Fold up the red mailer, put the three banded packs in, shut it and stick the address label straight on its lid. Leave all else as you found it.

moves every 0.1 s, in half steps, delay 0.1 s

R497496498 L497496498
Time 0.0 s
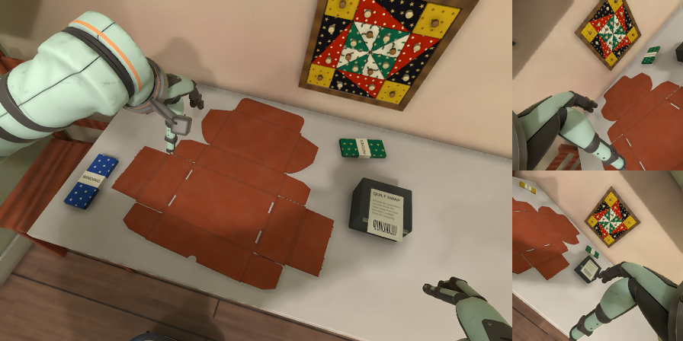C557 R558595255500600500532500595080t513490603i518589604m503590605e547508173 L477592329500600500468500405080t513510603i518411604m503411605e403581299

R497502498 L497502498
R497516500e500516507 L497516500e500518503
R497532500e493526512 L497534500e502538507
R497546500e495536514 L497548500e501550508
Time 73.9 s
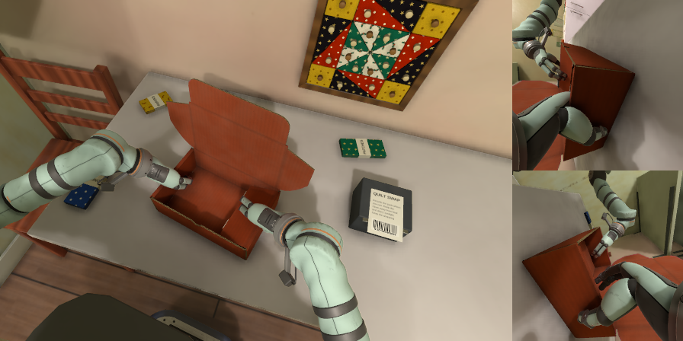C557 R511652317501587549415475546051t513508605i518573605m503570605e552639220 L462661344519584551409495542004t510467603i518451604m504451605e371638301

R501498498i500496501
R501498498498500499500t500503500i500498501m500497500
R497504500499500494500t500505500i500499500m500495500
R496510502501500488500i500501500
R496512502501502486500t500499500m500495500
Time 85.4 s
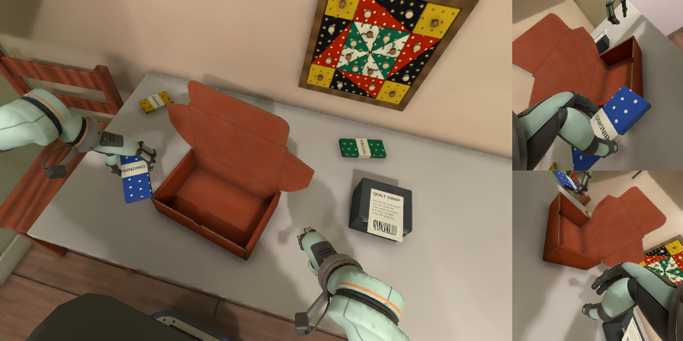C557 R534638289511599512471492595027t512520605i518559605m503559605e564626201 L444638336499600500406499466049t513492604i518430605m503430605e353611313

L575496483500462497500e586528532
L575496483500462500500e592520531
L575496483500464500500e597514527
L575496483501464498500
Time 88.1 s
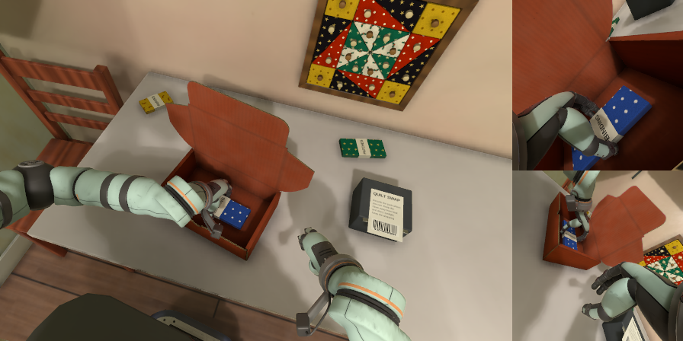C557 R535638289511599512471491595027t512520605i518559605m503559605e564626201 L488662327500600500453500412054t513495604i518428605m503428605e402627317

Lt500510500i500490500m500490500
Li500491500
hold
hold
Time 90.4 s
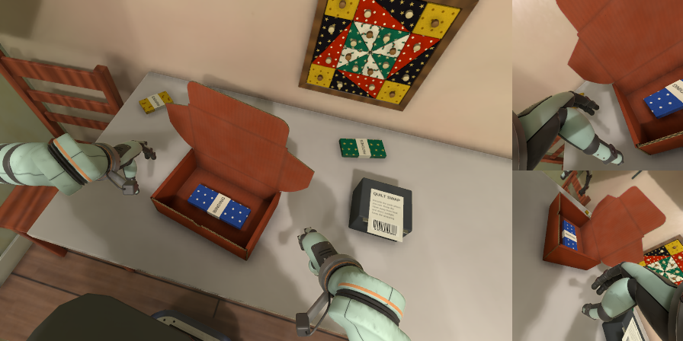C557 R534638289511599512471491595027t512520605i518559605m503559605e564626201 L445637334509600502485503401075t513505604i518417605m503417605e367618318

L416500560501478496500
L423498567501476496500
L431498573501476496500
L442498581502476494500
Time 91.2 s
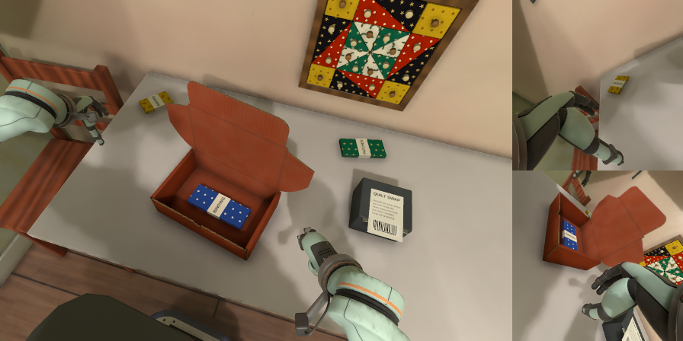C557 R534638289511599512471491595027t512520605i518559605m503559605e564626201 L416637367516599506521502402075t513505604i518417605m503417605e348610310

L518496596502476494500
L532496594502476494500
L540500590504476495500
L544510585504478495500
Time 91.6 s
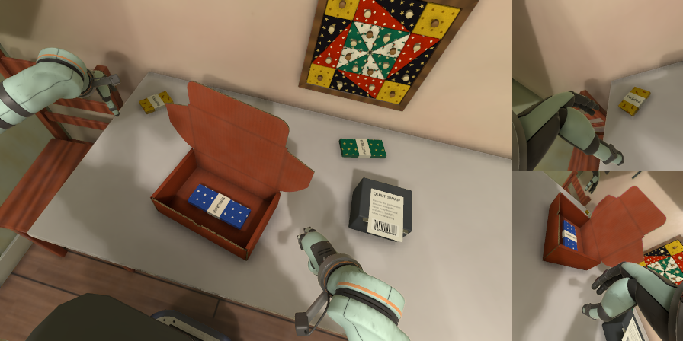C557 R534638289511599512471492595027t512520605i518559605m503559605e564626201 L419637389519598509539501408075t513505604i518417605m503417605e362612319

L544522578504480495500
L538548563502484497500
L530568547502488497500
L522570534504490498500
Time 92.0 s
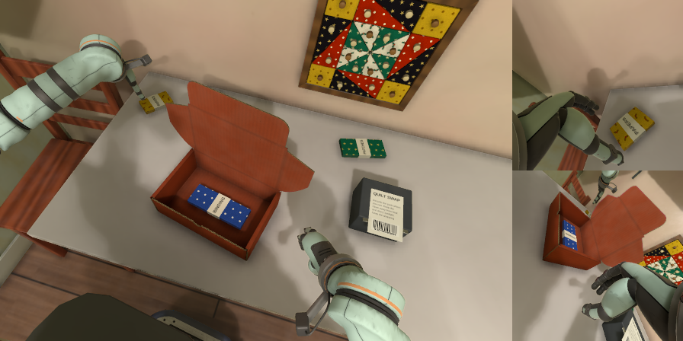C557 R534638289511599512471492595027t512520605i518559605m503559605e564626201 L427644407521597512553499415075t513505604i518417605m503417605e380612326

L518560523504494498500
L511534508
L506508499
hold
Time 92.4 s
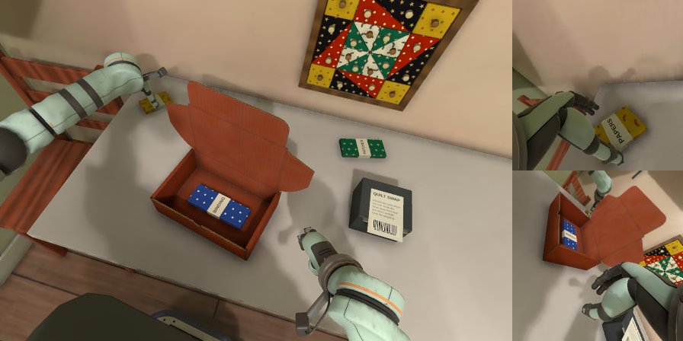C557 R534638289511599512471492595027t512520605i518559605m503559605e564626201 L430657413522597514557499418075t513505604i518417605m503417605e389613327

hold
L504508498500498500500t500494500i500505500m500505500
L504520498500496500500t500489500i500511500m500511500
L502524497500496500500t500488500i500511500m500512500
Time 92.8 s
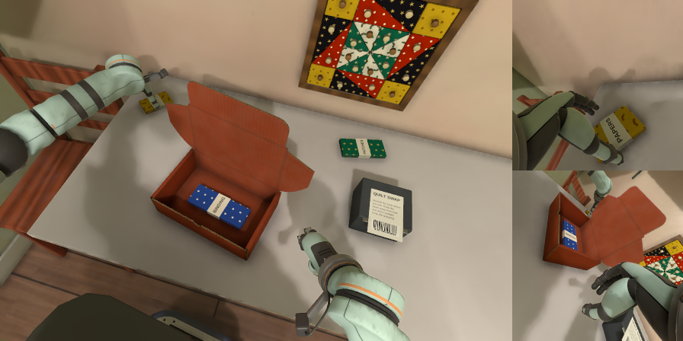C557 R534638289511599512471491595027t512520605i518559605m503559605e564626201 L431658413522597515557500418073t513504605i518418606m503418605e390614326

L502522497500496500500t500489500i500511500m500512500
L502512497t500489500i500511500m500512500
L500502497t500499500i500502500m501500500
Lt500493500i499502500m500501499
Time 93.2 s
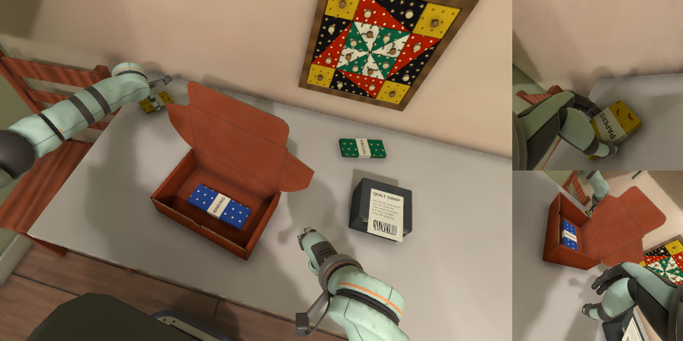C557 R534638289511599512471491595027t512520605i518559605m503559605e564626201 L431663413521597515559500420051t513494605i518430606m503430606e392615326

Lt500486499i499505500m500503499
Lt500482498i499509499m500506499
L498494499
L498476499t501482498i500511499m500507499
L498456499t501483498
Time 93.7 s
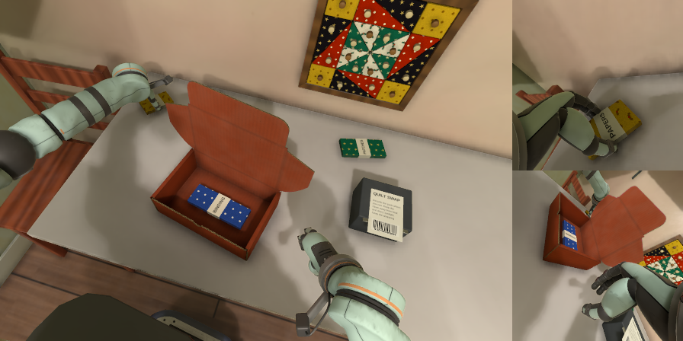C557 R534638289511599512471491595027t512520605i518559605m503559605e564626201 L432663413521597515559500420049t513492604i517430605m503429605e392615326

L497464498
hold
hold
hold
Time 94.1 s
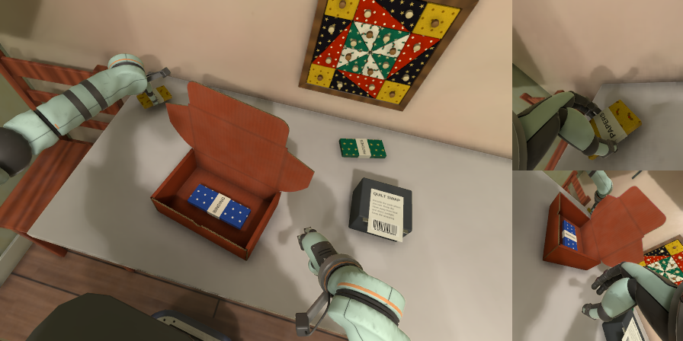C557 R534638289511599512471491595027t512520605i518559605m503559605e564626201 L431657413521597515559500420049t513492604i518430605m503430605e391614327

L498478476500506500500e472502497
L497458450500514500500e446508489
L494446431500518500500e433512483
L492442420500522500500e431510479
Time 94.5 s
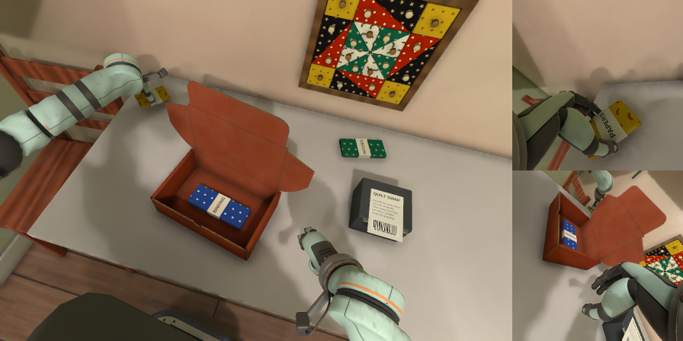C557 R535638289511599512471492595027t512520605i518559605m503559605e564626201 L431653408522597514555500417049t513492604i518430605m503430605e385615325

L491446411500524500500e433506476
L492450407498524499500e437502473
L493462402497526500500e439500472
L494472401497528500500
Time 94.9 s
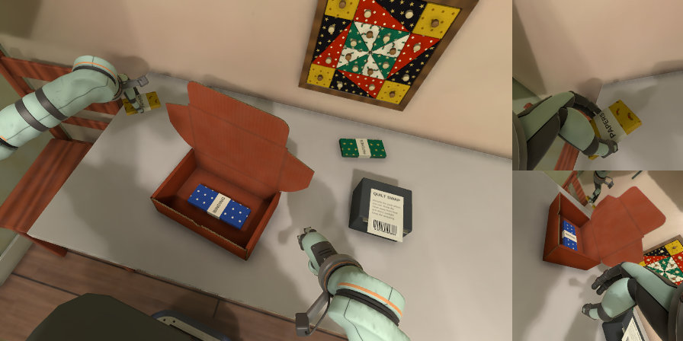C557 R534637289511599512471491595027t512520605i518559605m503559605e564626201 L430641389524596511540501409049t513492604i518430605m503430605e369616320

L501480398497528500500
L508488399497528500500
L521494401497530500500
L539496407498530499500
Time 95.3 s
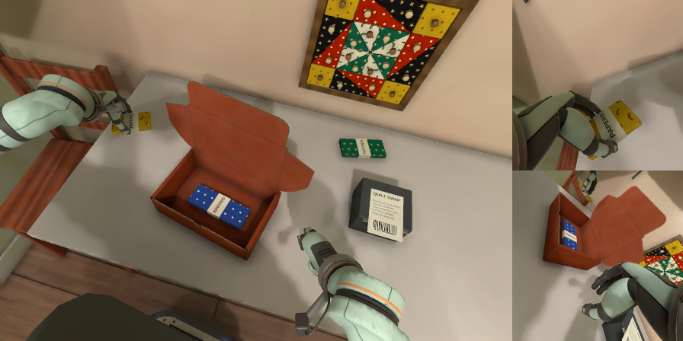C557 R534638289511599512471492595027t512520605i518559605m503559605e564626201 L430637368525597506521501402049t513492604i518430605m503430605e358617313

L555498416500528500500
L569498424499528502500
L580496435497530500500
L588496446498530499500
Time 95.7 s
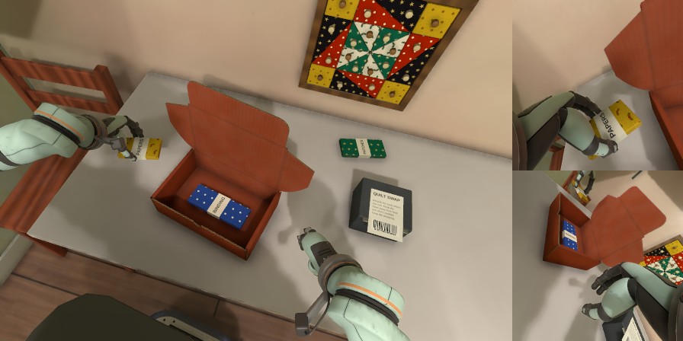C557 R534638289511599512471492595027t512520605i518559605m503559605e564626201 L441637349525597501499501400049t513492604i518430605m503430605e360620313

L592496454498528499500
L592496456498528499500
L594494458498528499500
L593494459500528500500
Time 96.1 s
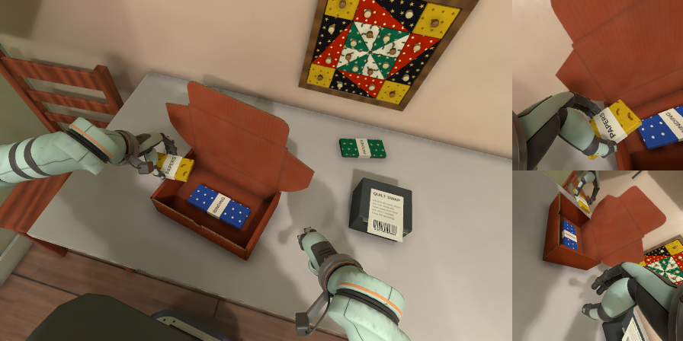C557 R534638289511599512471492595027t512520605i518559605m503559605e564626201 L462637338525597494477500403049t513492604i518430605m503430605e376623318

L590498460501528498500
L583504462500526497500
L561524471500518497500
L538546483500512500500
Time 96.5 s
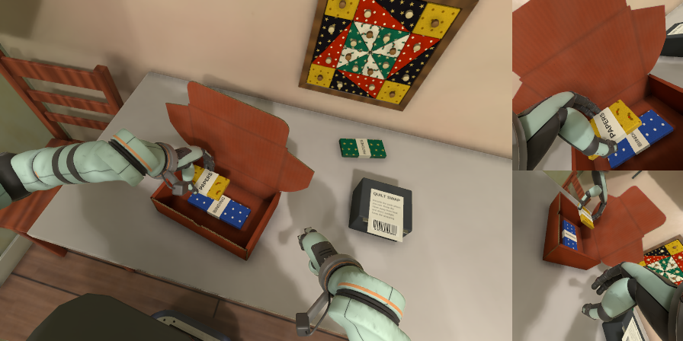C557 R535638289511599512471492595027t512520605i518559605m503559605e564626201 L482638329523597489458500409049t513492604i518430605m503430605e393624320

L515562494
L501568498500502497500
L496558499
L496542499
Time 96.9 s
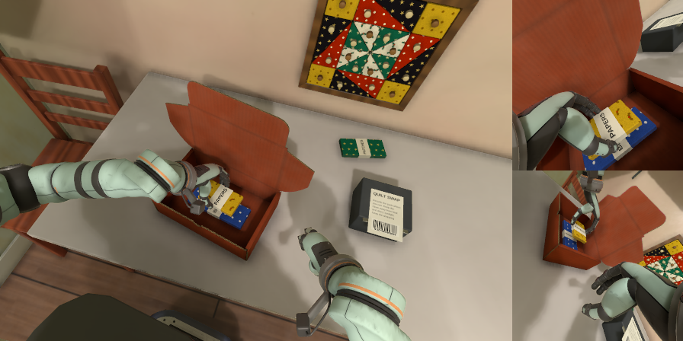C557 R535638289511599512471491595027t512520605i518559605m503559605e564626201 L487651327522597488453500412049t513492604i518430605m503430605e394629316

L496528499
L498518499
L498506499
hold
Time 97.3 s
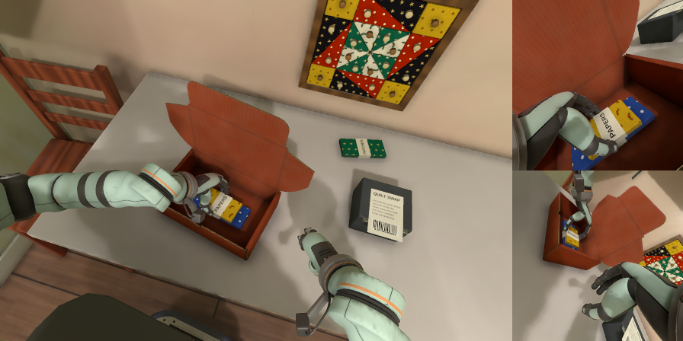C557 R535638289511599512471491595027t512520605i518559605m503559605e564626201 L487658327523597488452500412049t513492604i518430605m503430605e392632313

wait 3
L496498499
hold
hold
L497498500
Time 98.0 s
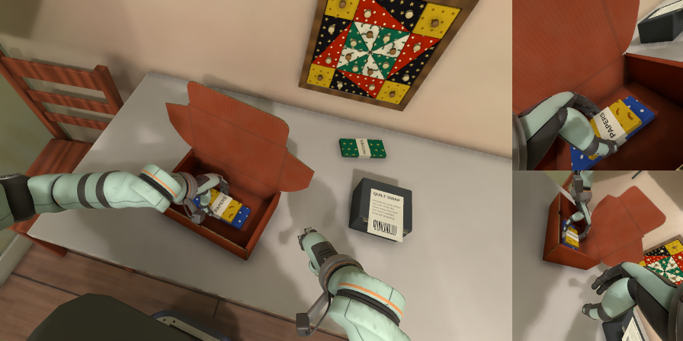C557 R535638289511599512471491595027t512520605i518559605m503559605e564626201 L487659327523597488453500412049t513492604i518430605m503430605e392632313

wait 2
R517496500 Lt500491500i500505500m500504500
R538496506503500500500 L497496500t499500500i500501500m500501500
R553498522504500501500 Lt500501500i500499500m500499500
R562498541506500502500 L498490499t500501500i500498500m500498500
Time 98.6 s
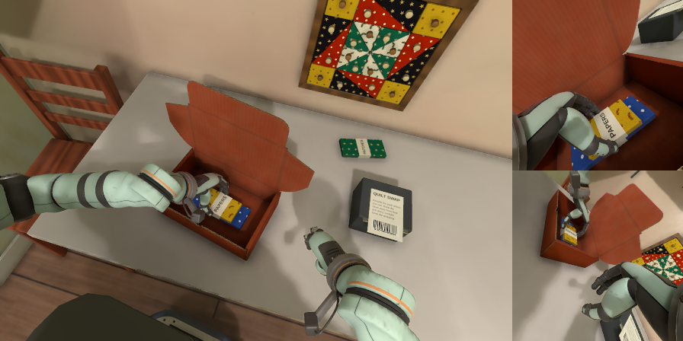C557 R539637290511599513471491595027t512520605i518559605m503559605e564625199 L487659327523597488453500412051t513493605i518430606m503429606e392632313

R562496554509500502500e499510532 L498466499t500501500i500497500m500497500
R560496557509500502500e496512539 L498438499t500502500i500497500m500497500
R552496551507500500500e497508538 L493418500t500506500i500494500m500494500
R539496539506500499500 L486410502502504501500
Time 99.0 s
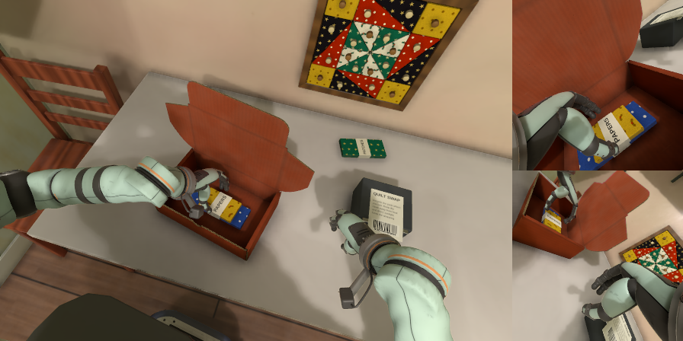C557 R553638301508598518471485595027t512520605i518559605m503559605e565626205 L487652327523597488453500412056t513495605i518427606m503426605e393630315

R519498522 L464434508506512505500
R504496505503502500500 L440462517511522506500t500501500
L421482523512528507500
L414492526514530508500
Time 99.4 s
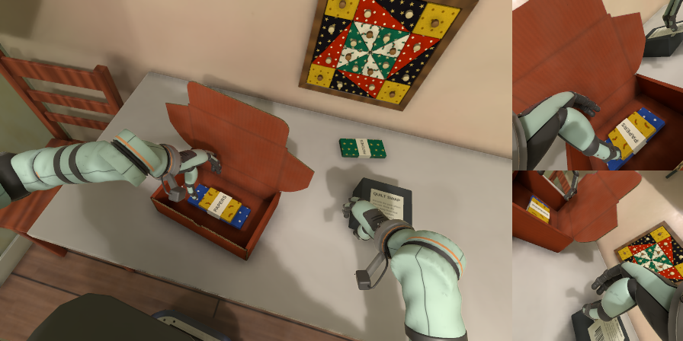C557 R559638306508598520472483594027t512520605i518559605m503559605e564626209 L479638330519598490445503417065t513500605i518422606m503422605e388623320

L411498526516532509500
L411498529516532509500
L411498529514530508500
L411498526514532508500
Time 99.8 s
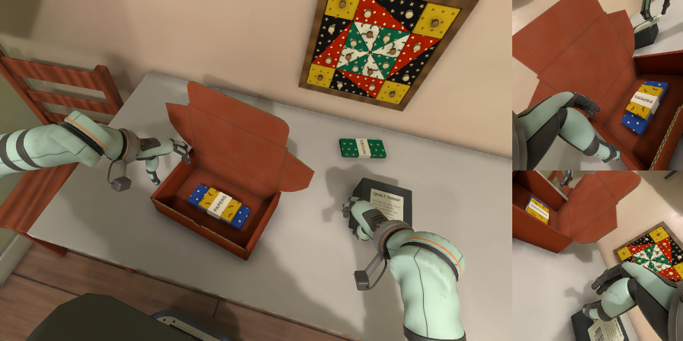C557 R558638306508597521472482594027t512520605i518559605m503559605e564626209 L460637336512599498426508433065t513500605i518422606m503422605e366617318

L411498526516532509500
L413498527517532508500
L414498528517530508500
L419498532514528508500e445460464
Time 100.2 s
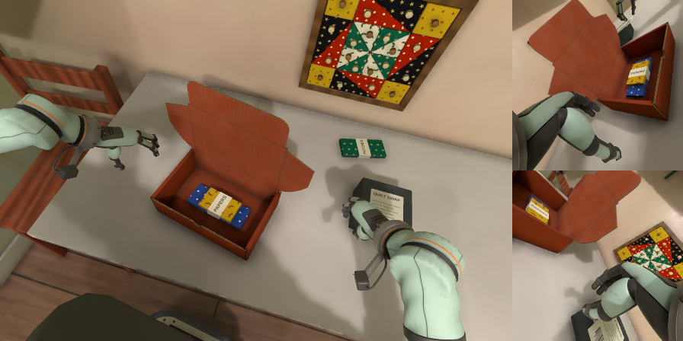C557 R558638306508597521472482594027t512520605i518559605m503559605e564626209 L440637343507599508412510454065t513500605i518422606m503422605e346607310

L443498547512522504500
L470500567510516500500
L496500586507508498500
L512498594505502494500
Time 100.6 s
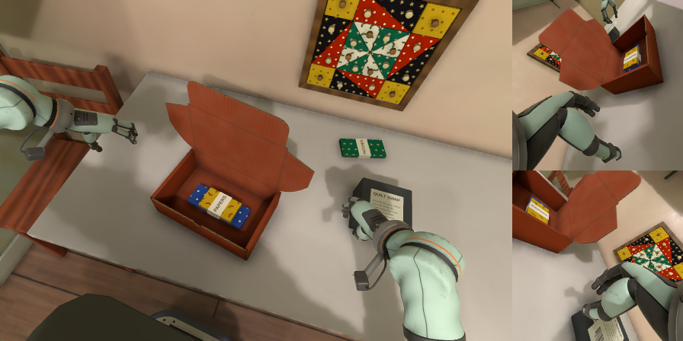C557 R558637306508597521472482594027t512520605i518559605m503559605e564626209 L428637354507598516405512470065t513500605i518422606m503422605e339602306

L516496586503500492500
L514498568504500495500
L508496536
L503496510
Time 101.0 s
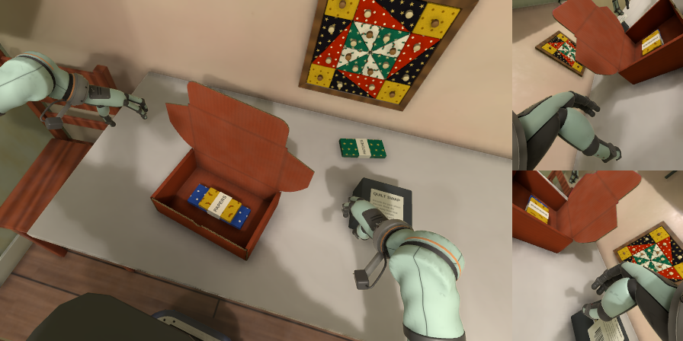C557 R558638307508598521472483594027t512520605i518559605m503559605e564626209 L431638373512598517406517472065t513500605i518422606m503422605e349606313

hold
L500498497501500498500
hold
hold
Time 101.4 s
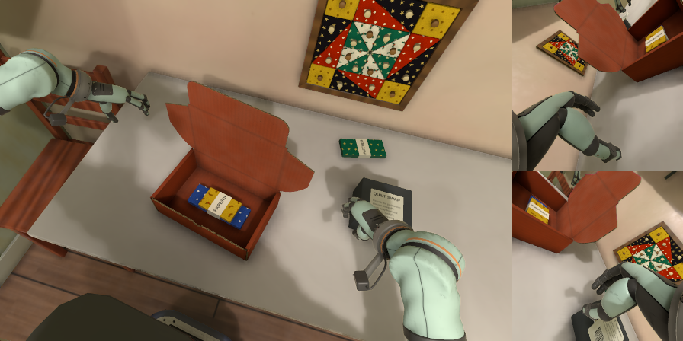C557 R558637306508597521472482594027t512520605i518559605m503559605e564626209 L431637375512598518406517472065t513500605i518422606m503422605e350606313

hold
hold
L500496497
hold
L501496498
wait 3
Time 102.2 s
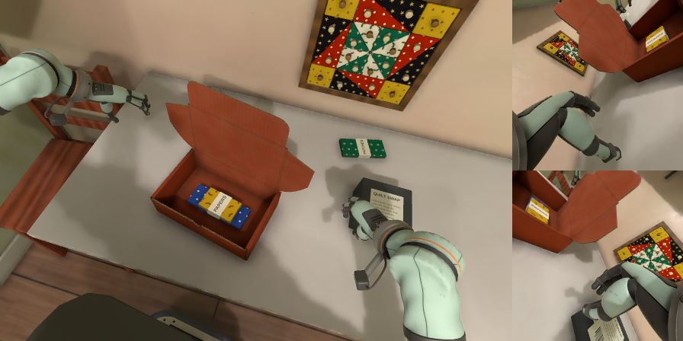C557 R558638306508597521472482594027t512520605i518559605m503559605e564626209 L431637375513597518406518472065t513500605i518422606m503422605e350606313

L500496497
R498496499
Re508504506 L500494497e500508503
R500496497e514508508 Le500512507
Re516512509 Le497514510
R500492500e517510510 Le494512511
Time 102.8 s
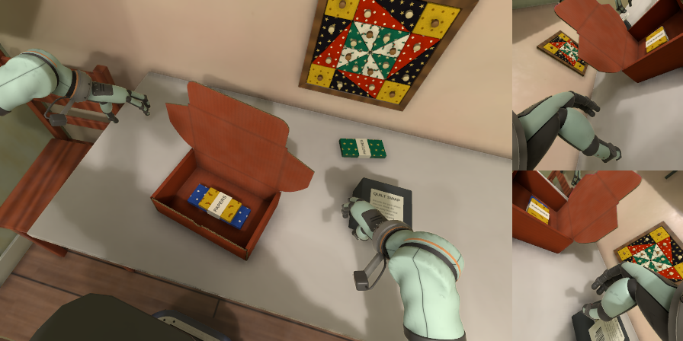C557 R558638306508598520472483594027t512520605i518559605m503559605e566627209 L431637375513598518406517472065t513500605i518422606m503422605e349608314

Re522512511 Le494514511
R500494497e523514512 Le495516514
Re523514512 Le494516515
Re525512513 Le495516514
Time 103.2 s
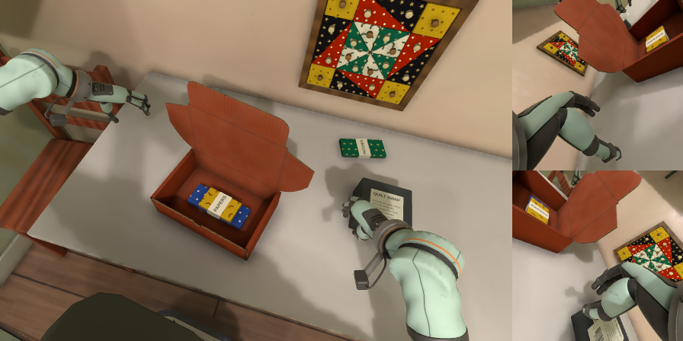C557 R558637306508598521472483594027t512520605i518559605m503559605e570630211 L431637375512598518406517472065t513500605i518422606m503422605e348611316

Re525512513 L498494499e495516514
Re525512513 Le496516515
Re523510512 Le496518515
R500496497e522510514 Le498518513
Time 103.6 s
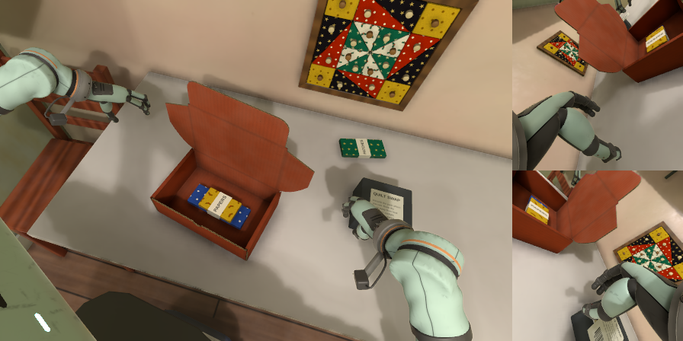C557 R558637307508597521472483594027t512520605i518559605m503559605e575633213 L431637375512598518406517472065t513500605i518422606m503422605e346614319

Re520510513 Le498516513
Re518508513 L500498497e499516512
R500498497e514508511 Le502514511
Re510506510 L500498497e501512508
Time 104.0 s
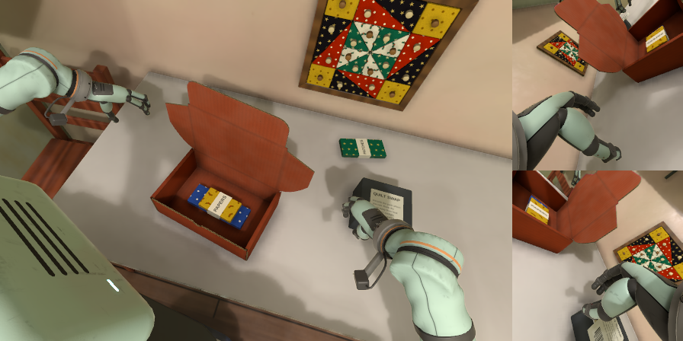C557 R558637307509597521472483594027t512520605i518559605m503559605e580635215 L431637375512597518406517472065t513500605i518422606m503422605e345617322

R500500497e508506509 Le502510507
L498500499
L498500499
hold
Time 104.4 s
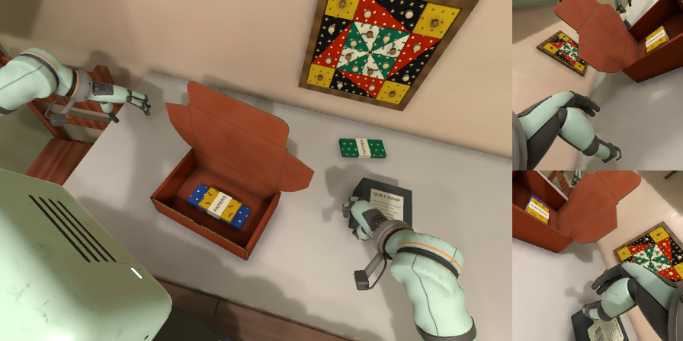C557 R558637306509597521472482594027t512520605i518559605m503559605e582636216 L431637375513597518406518472065t513500605i518422606m503422605e345619323

hold
hold
R519500524497504498500t501499500i500501500m500501500
R537500550495508496500t501494500i500506500m500506500
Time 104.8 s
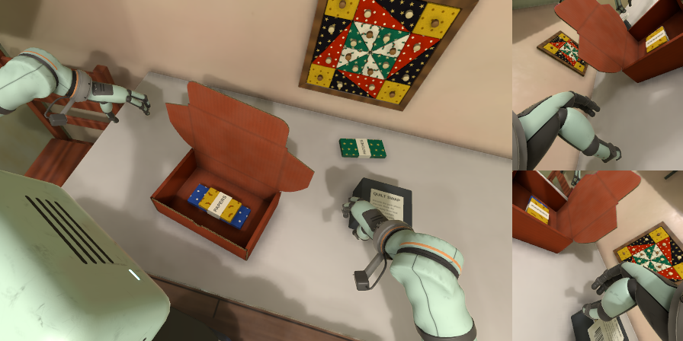C557 R559638307509598520472483595027t512520605i518559605m503559605e582636216 L431637375513597518406518472065t513500605i518422606m503422605e345619323

R541498573495510494500t500488500i500512500m500512500e505490574
R538498590495512494500t500484500i500516500m500516500e500496594
R534498602495512494500t500482500i500518500m500518500e492496608
R530496604495512494500t500484499m500515499e482496611
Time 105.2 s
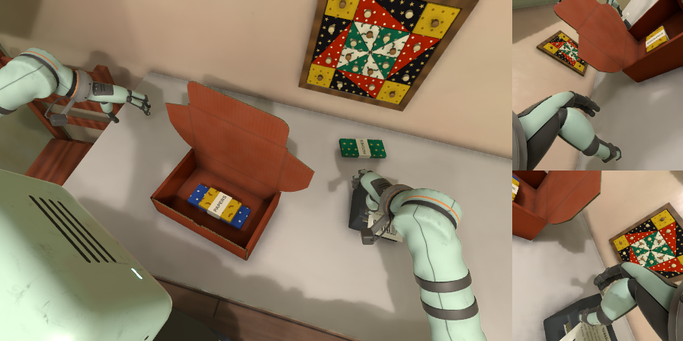C557 R568638324513598514479489597053t513507605i518573605m503573606e583633231 L431637375513597518406517472065t513500605i518422606m503422605e345619323

R530496604496512492500i500509500e473496610
R531496603496512492500m500504500e465494608
R531498603496512492500t500498500
R528500603496512492500
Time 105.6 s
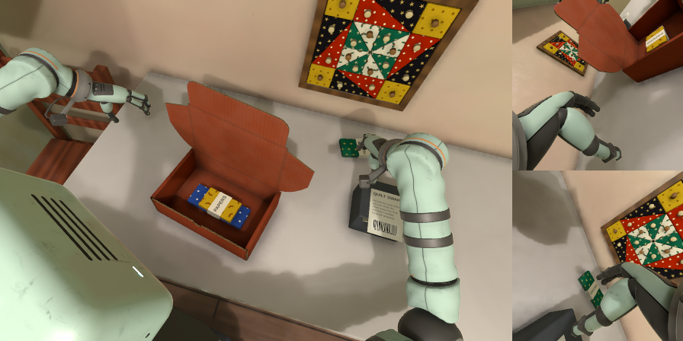C557 R575638347518598508488495599078t513494604i518585605m503585605e578631254 L431637375513597518406517472065t513500605i518422606m503422605e345619323

R528508600496512492500
R528520593498512493500
R522546574498510493500
R515570556498506493500
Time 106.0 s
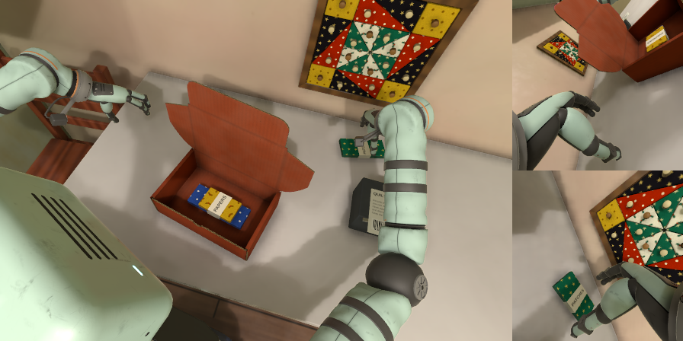C557 R582642369523597502496499600078t513494604i518585606m503585605e567625275 L431637375513598518406517472065t513500605i518422606m503422605e345619323

R512576541499504494500
R510566527501504496500
R506538512
R502510501
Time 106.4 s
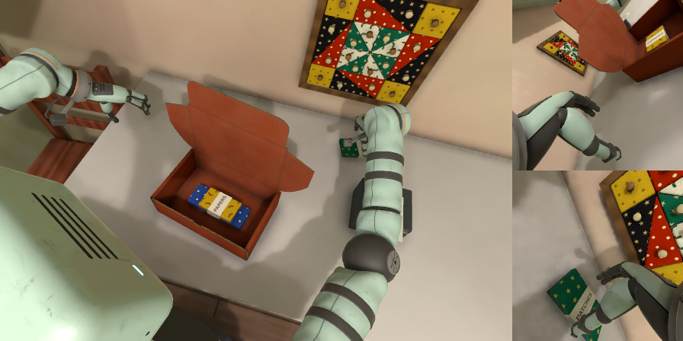C557 R584657377525597499499501600078t513494604i518585606m503585606e558626284 L431637375513598518406517472065t513500605i518422606m503422605e345619323

hold
hold
hold
R501510496t500503500i500498500m500498500
